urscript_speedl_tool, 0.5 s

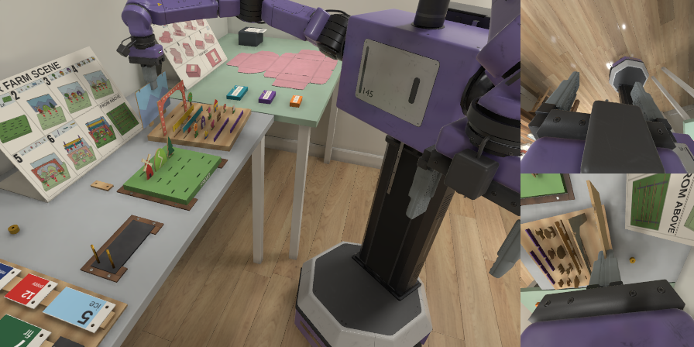R -343 432 1062, 0 100 0, -97 0 24, 2. L 225 288 280, 0 100 0, -55 0 84, 94. Base. Camera 595, 0 59 81, 100 0 0

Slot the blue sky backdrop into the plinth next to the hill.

speedl(in_tool([0.262, -0.039, 0.000, 0.00, -0.01, 0.11]), a=5) # right
rq_move(255) # right
speedl(in_tool([0.000, 0.000, 0.000, 0.00, 0.00, 0.00]), a=5) # left
rq_move(0) # left
set_base([0.000, 0.000, 0.000])
